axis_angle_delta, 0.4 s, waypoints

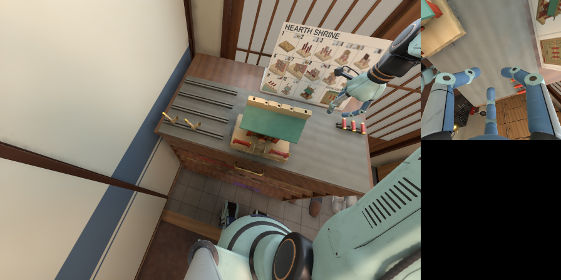R 506 -130 167, -3 1 -100, 53 -85 -2, 44, tips 0 -30 147, 25 15 146, -26 15 147. Base. Camera 30 228 641, 40 12 -91, 30 -95 0

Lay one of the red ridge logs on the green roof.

position: 4.3 -10.7 -8.0; rotation: -0.04 -0.04 -1.00 26.9; thumb: 0.0 0.0 0.0; index: -0.1 0.0 0.0; middle: 0.0 0.0 -0.1
base: 0.0 0.0 0.0
